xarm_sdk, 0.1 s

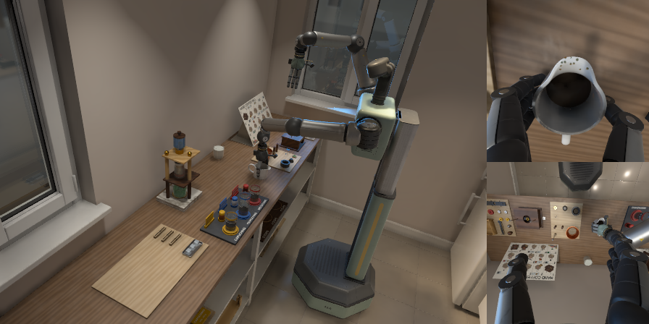R 525 -195 562, 0 0 -100, 0 100 0, 126, tips 0 -75 145, 23 74 147, 0 74 147, -23 74 147. L 607 40 43, -5 1 -100, -1 100 1, 80, tips 0 51 145, 23 -42 146, 0 -47 147, -23 -40 147. Base. Camera 192 1832 1198, 24 -82 -52, -94 -33 9
right.set_servo_cartesian([525.0, -195.3, 561.6, -180.0, -0.2, 180.0])
right.set_gripper_position(850)
right.move_thumb(0.0, -75.3, 145.1)
right.move_index(23.0, 73.6, 146.7)
right.move_middle(0.0, 73.6, 146.7)
right.move_ring(-23.0, 73.6, 146.7)
left.set_servo_cartesian([606.9, 40.0, 43.2, 179.6, -2.9, -179.5])
left.set_gripper_position(538)
left.move_thumb(0.0, 50.8, 144.9)
left.move_index(23.0, -41.5, 146.4)
left.move_middle(0.0, -46.7, 146.7)
left.move_ring(-23.0, -40.3, 146.6)
base.move(0.0, 0.0, 0.0)

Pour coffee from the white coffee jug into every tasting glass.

right.set_servo_cartesian([524.9, -195.4, 561.7, -179.9, -0.2, 180.0])
left.set_servo_cartesian([606.7, 40.0, 44.1, 179.5, -2.9, -179.5])
left.set_gripper_position(440)
left.move_thumb(0.0, 21.3, 142.0)
left.move_index(23.0, -25.2, 144.4)
left.move_middle(0.0, -29.2, 145.6)
left.move_ring(-23.0, -23.4, 143.7)
